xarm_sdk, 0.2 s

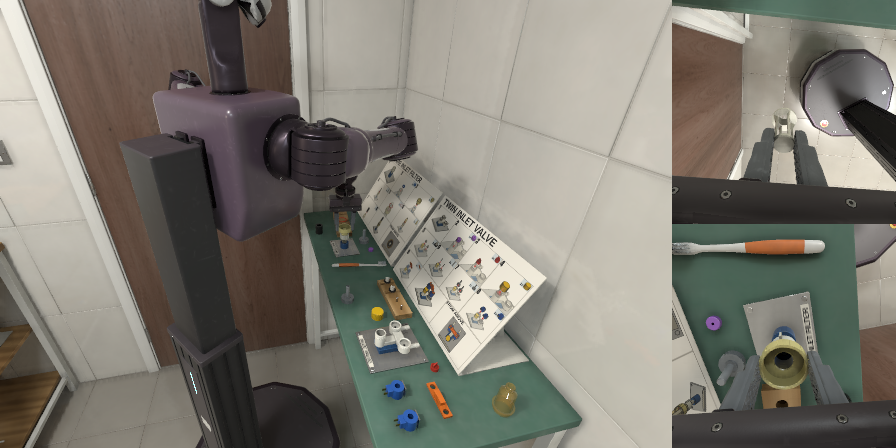R 478 47 92, 0 0 -100, -74 67 0, 45. L 306 242 176, 0 0 -100, -58 -81 0, 19. Base. Camera -348 -632 701, 66 57 -49, 66 -75 0
right.set_servo_cartesian([477.7, 47.4, 91.6, 179.9, -0.1, -132.4])
right.set_gripper_position(344)
left.set_servo_cartesian([305.8, 241.6, 176.2, -180.0, -0.2, -35.6])
left.set_gripper_position(145)
base.move(0.0, 0.0, 0.0)

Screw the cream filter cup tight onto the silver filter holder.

right.set_servo_cartesian([475.8, 46.6, 89.8, 180.3, 0.1, -159.4])
right.set_gripper_position(270)
left.set_servo_cartesian([305.4, 241.5, 176.3, -180.0, -0.3, -35.6])
left.set_gripper_position(3)
base.move(-0.1, 0.1, 0.0)
